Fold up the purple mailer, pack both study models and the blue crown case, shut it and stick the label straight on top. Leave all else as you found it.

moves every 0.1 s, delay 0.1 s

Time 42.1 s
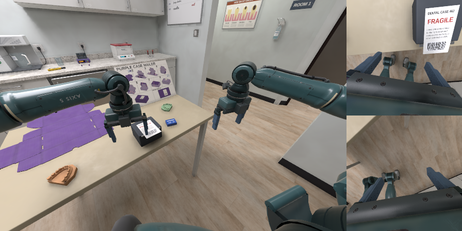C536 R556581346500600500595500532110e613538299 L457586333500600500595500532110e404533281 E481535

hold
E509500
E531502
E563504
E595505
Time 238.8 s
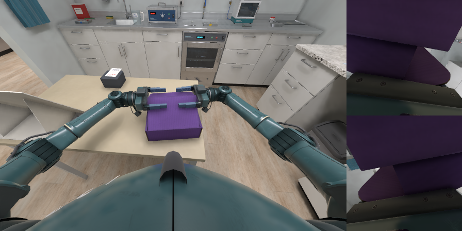C549 R504587356401501490510502401095e588582292 L491589355600502508492498600095e401583284 E500549

R503494497505502501500 L496494496506499498500
R504485493513501502500 L497484492514499500500
R504481490517501502500 L499481489518499501500
R503481488519501502500 L500480488518499502500
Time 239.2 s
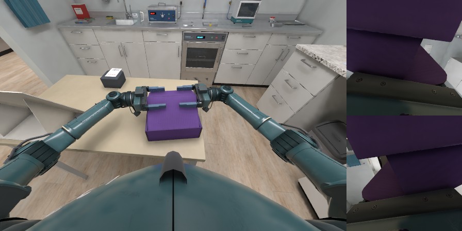C549 R505584354400500491509514401095e589582291 L490586353600500509491486599095e400584282 E500549

R503481487518500502500 L500482486518500502500
R503482486518500502500 L500482485518500501500
R510485488516500502500 L492485485515500501500
R521487491512500501503 L480488486512500501503
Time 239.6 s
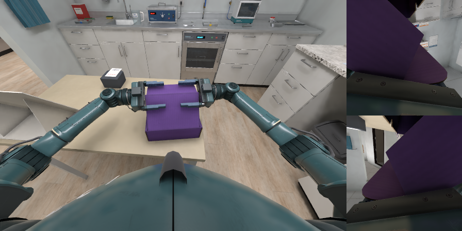C549 R507576348400500491508541409095e594583287 L490578346600500509492460591095e396584279 E500549

R534491494508499501500e521493489 L467491488509500501500
R545493497506499501504 L456494489506500500492
R544492501501501496500 L457499487508501501500e478490477
R534490503496503489500 L467504484512502503481
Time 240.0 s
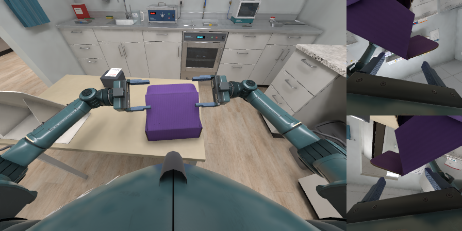C549 R523572346400501491508551414101e603580281 L474574341600500510492448585090e387581270 E500549

R519487505492504483500 L481509482515502504500
R506485506488505478505 L495513482517502505481
R499484506486506475500 L501514483518502505500
R497484506486506475500 L502514482518502505481
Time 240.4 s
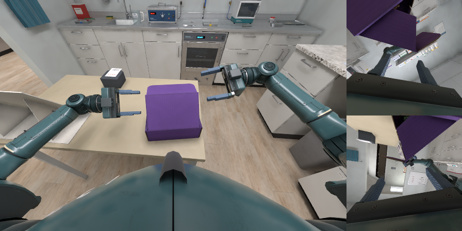C549 R529566348404528496514535407106e611568282 L468578333600505508498428570063e382579262 E500549

R495485505487506474500 L503515482518502505500
R492486503488506473504 L503515483518502505480
R487488502489506472500 L502515482518502506500
R481492501491506472500 L502515482517502506481
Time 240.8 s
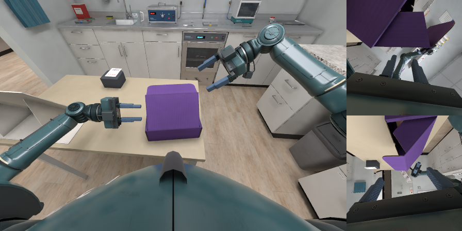C549 R527560350423563496513510401110e609552291 L469585325599511507506412547035e380581255 E500549

R472496499496504472500 L502515483517502505500
R464500497499502471500 L503515483518502505475
R459503496501501471500 L505518483517502507500e496498488
R456504495502500471500 L508521484517502508500e497498491
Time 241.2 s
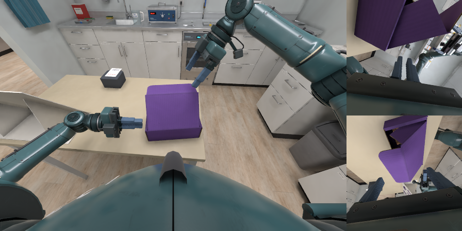C549 R514559349457590496509500400110e593537304 L470592317598517508515403521007e379582249 E500549

R455504495503500471500 L517529488514502510500
R456503495503500472500 L526537494509502513500
R471501496502500481500 L532540499503501514500
R489500498 L534540503500500514500
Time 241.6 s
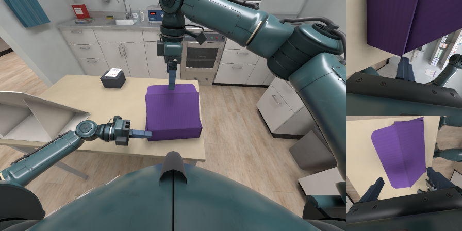C549 R495560347497600499509499400110e563525312 L479606313595532508531405503000e380583248 E500549

R500500500501499499500 L523526503499500510500
L508509501
hold
hold
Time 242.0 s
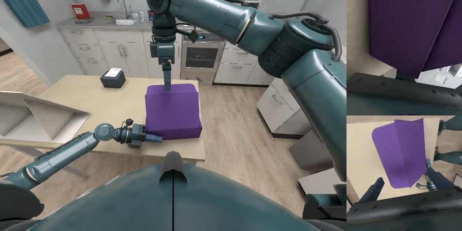C549 R494560347501600500509500400110e557523312 L487615314590542508542409504000e385588255 E500549

L500501506500501500500
R501504500 L499503510
R504522495e512508501 L499502508
R509539490500501500500
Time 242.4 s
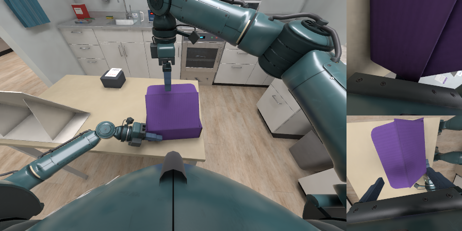C549 R494562347500600500509500400110e557523312 L486615316591542507542409504000e387588256 E500549

R508539491
R504530496
R500522500498500500500
R500520502497500500500
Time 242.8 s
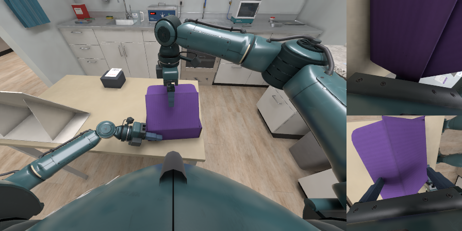C549 R497577344500600500509500400110e564531313 L486616317590542507542409504000e387588257 E500549

R500520501496500500500
R500520498495500500490
R500520496493500499500
R500520495490500499477
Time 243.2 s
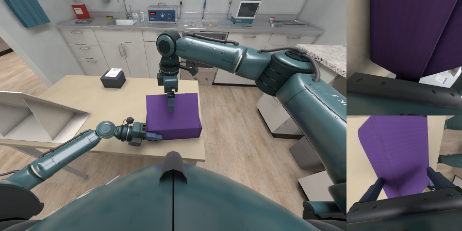C549 R497586344500600494508494401106e563536313 L486616317590542507542409504000e387588257 E500549

R500520497489500499500
R500519500491500499487
R500519504494500499500
R499518506497500500508
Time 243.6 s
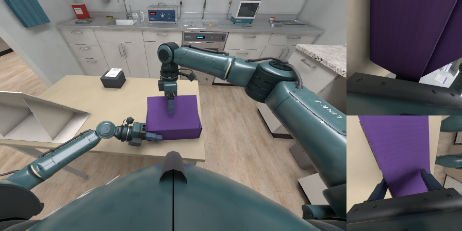C549 R497594345502598481508481402080e558541313 L486616316590542507542409504000e387588257 E500549

R499515507500500500500
R500510506503500500519e500499500
R500506506505500500500e503497500
R500504508506500501512
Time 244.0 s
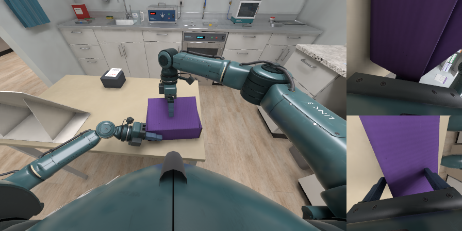C549 R497599348501598482508482402101e556543313 L486615317590542507542409504000e387588257 E500549

R499505509509500501500
R499509508512500501500
R500512506512500501500
R500514504511500501500
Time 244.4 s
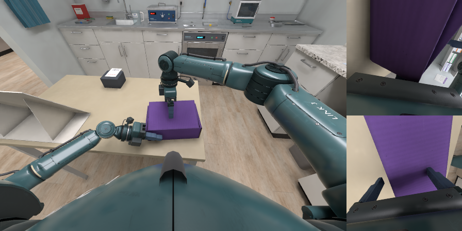C549 R496601350500600495508495400110e558543313 L486616317590542508542409504000e387588257 E500549

R500509503
R500506502503500500500
hold
hold
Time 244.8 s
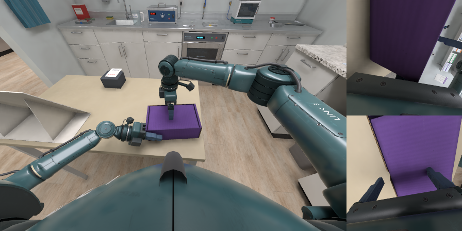C549 R496603351500600501508501400110e561544313 L486616317590542508542409503000e387588257 E500549

hold
hold
L499501501
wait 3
R504495498502500500486 L485490492500500499500
